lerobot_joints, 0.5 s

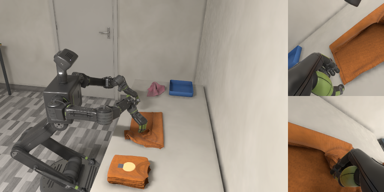R joints 95 18 -102 90 58 -88 105, 562 -73 810, 1 0 -100, 87 -50 1, 0, tips 13 50 121, 21 52 126, 2 48 124, -12 47 122, -28 49 109. L joints 58 43 -46 122 45 -100 56, 478 180 864, 1 0 -100, -100 -1 -1, 30, tips 15 -24 125, 21 -69 126, 4 -70 125, -12 -70 122, -28 -72 109. Torso joints 277. Base. Camera 573 -1474 1827, 0 88 -47, 100 3 4
{"right_j1.pos": 95.2, "right_j2.pos": 18.2, "right_j3.pos": -102.4, "right_j4.pos": 90.0, "right_j5.pos": 58.3, "right_j6.pos": -87.6, "right_j7.pos": 105.0, "right_grip.pos": 0, "right_thumb_x.pos": 13.2, "right_thumb_y.pos": 50.2, "right_thumb_z.pos": 121.5, "right_index_x.pos": 21.4, "right_index_y.pos": 51.9, "right_index_z.pos": 125.8, "right_middle_x.pos": 2.5, "right_middle_y.pos": 48.2, "right_middle_z.pos": 124.4, "right_ring_x.pos": -12.5, "right_ring_y.pos": 47.3, "right_ring_z.pos": 121.6, "right_little_x.pos": -28.0, "right_little_y.pos": 49.0, "right_little_z.pos": 109.2, "left_j1.pos": 58.5, "left_j2.pos": 43.2, "left_j3.pos": -46.2, "left_j4.pos": 121.9, "left_j5.pos": 45.3, "left_j6.pos": -100.3, "left_j7.pos": 55.6, "left_grip.pos": 32, "left_thumb_x.pos": 15.0, "left_thumb_y.pos": -23.9, "left_thumb_z.pos": 124.5, "left_index_x.pos": 20.9, "left_index_y.pos": -69.0, "left_index_z.pos": 125.7, "left_middle_x.pos": 3.8, "left_middle_y.pos": -69.7, "left_middle_z.pos": 125.2, "left_ring_x.pos": -12.4, "left_ring_y.pos": -69.9, "left_ring_z.pos": 121.6, "left_little_x.pos": -27.8, "left_little_y.pos": -72.4, "left_little_z.pos": 109.4, "t1.pos": 277.2, "forward.pos": 0.0, "left.pos": 0.0, "turn_left.pos": 0.0}

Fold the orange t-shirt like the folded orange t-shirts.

{"right_j1.pos": 96.7, "right_j2.pos": 18.6, "right_j3.pos": -100.8, "right_j4.pos": 93.1, "right_j5.pos": 59.8, "right_j6.pos": -90.7, "right_j7.pos": 106.1, "right_grip.pos": 0, "right_thumb_x.pos": 13.9, "right_thumb_y.pos": 44.8, "right_thumb_z.pos": 121.8, "right_index_x.pos": 22.0, "right_index_y.pos": 50.2, "right_index_z.pos": 125.3, "right_middle_x.pos": 3.8, "right_middle_y.pos": 49.1, "right_middle_z.pos": 124.5, "right_ring_x.pos": -12.5, "right_ring_y.pos": 51.2, "right_ring_z.pos": 121.6, "right_little_x.pos": -28.0, "right_little_y.pos": 52.9, "right_little_z.pos": 109.2, "left_j1.pos": 58.4, "left_j2.pos": 43.2, "left_j3.pos": -46.3, "left_j4.pos": 121.9, "left_j5.pos": 45.3, "left_j6.pos": -100.3, "left_j7.pos": 55.7, "left_grip.pos": 31, "left_thumb_x.pos": 15.2, "left_thumb_y.pos": -24.6, "left_thumb_z.pos": 123.8, "left_index_x.pos": 20.7, "left_index_y.pos": -69.6, "left_index_z.pos": 125.9, "left_middle_x.pos": 3.8, "left_middle_y.pos": -69.6, "left_middle_z.pos": 125.2, "left_ring_x.pos": -12.5, "left_ring_y.pos": -69.6, "left_ring_z.pos": 121.6, "left_little_x.pos": -27.7, "left_little_y.pos": -73.0, "left_little_z.pos": 109.4, "t1.pos": 277.2, "forward.pos": 0.2, "left.pos": 0.0, "turn_left.pos": 0.0}
